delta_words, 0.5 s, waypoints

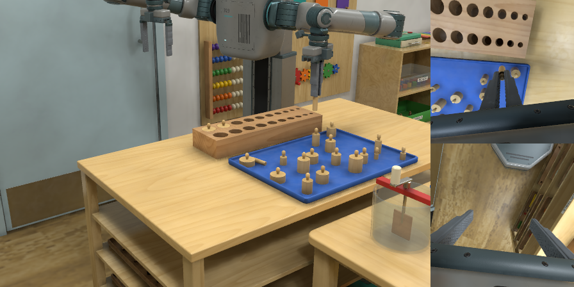R -242 414 2172, 0 100 0, 75 0 -66, 128. L 347 500 1820, 0 100 -1, 67 1 75, 11. Base. Camera 1432, 0 35 94, 100 1 0

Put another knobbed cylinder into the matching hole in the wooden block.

R right 0 tipaway 0 L left 22 down 12 away 65 tipaway 1 close 11 B500500500
